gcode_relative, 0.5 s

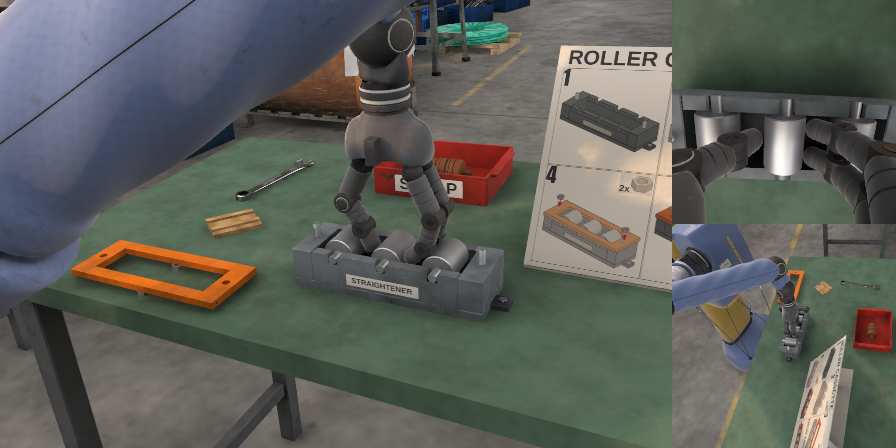R 652 -205 914, 1 0 -100, 25 -97 1, 41, tips 0 -33 176, 15 31 177, -15 31 177. Base. Camera 63 -713 1306, 63 65 -42, 69 -72 -8

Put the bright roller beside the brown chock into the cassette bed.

G91 G1 X-0.2 Y-0.3 Z2.3 A0.0 B0.0 C0.0 S45.1
M100 (index) 0.0 1.7 0.6
M100 (middle) 0.0 1.8 0.5
